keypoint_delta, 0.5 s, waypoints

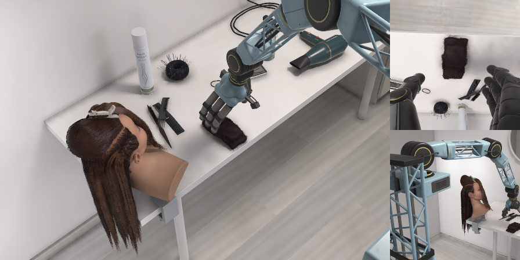R 40 1218 1221, -19 96 21, -76 -1 -65, 140, tips 0 -83 176, 30 81 178, 0 81 178, -30 81 178. Camera 2094, -4 73 68, 100 6 0

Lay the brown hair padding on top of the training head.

R499507501495498499502500505t500501500i500500500m500500500r500500500
